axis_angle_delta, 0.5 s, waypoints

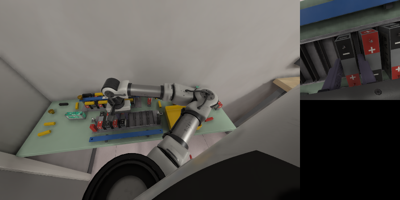R 581 -44 46, 0 -1 -100, 35 93 0, 31. Base. Head -28 48. Camera 239 -37 541, 59 -31 -75, -47 -88 0

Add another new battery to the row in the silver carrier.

position: 0.2 -0.4 3.7; rotation: 0.00 -0.14 -0.99 0.3
base: 0.0 0.0 0.0
